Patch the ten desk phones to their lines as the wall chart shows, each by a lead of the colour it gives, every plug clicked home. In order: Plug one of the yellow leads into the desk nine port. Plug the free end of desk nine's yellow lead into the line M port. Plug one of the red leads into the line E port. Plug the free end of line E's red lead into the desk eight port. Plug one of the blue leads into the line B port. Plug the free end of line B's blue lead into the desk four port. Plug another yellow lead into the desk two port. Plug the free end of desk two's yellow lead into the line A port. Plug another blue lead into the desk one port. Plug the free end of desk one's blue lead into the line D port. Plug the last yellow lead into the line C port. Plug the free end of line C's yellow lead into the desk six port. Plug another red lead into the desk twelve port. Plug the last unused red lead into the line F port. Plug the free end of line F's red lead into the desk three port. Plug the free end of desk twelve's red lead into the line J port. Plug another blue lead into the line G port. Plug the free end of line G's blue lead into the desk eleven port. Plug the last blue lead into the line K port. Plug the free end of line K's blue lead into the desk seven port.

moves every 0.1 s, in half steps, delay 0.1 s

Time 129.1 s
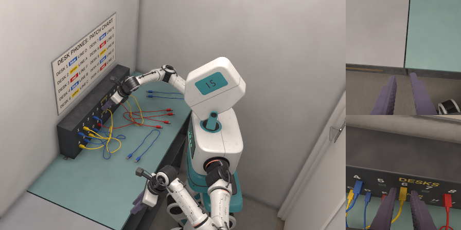C541 R448824627446581520536501593028e529791670 L499814461460591507517500599028e578788415

R547464490500462498500
R548482495498446498500
R543502496499436496500e576508551
R541512497501432496500e577508545
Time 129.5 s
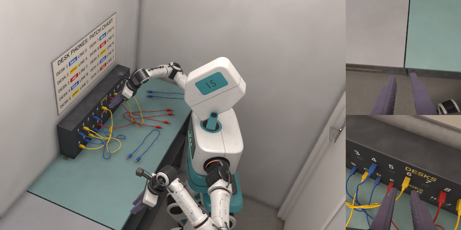C541 R458820625443582499498500600028e542791680 L499814461460591507517500599028e578789415

R543512496500432498500
R545516496500432498500
R547522499501432496500
R547524501501432496500
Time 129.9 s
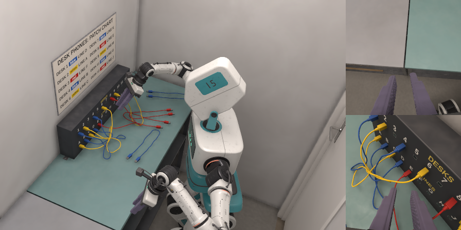C541 R468824624453583472449500586028e556794686 L499814461460591507517500599028e578788415

R549526501502432498500
R549526501502432498500
R551526501502432498500
R550526503502432498500
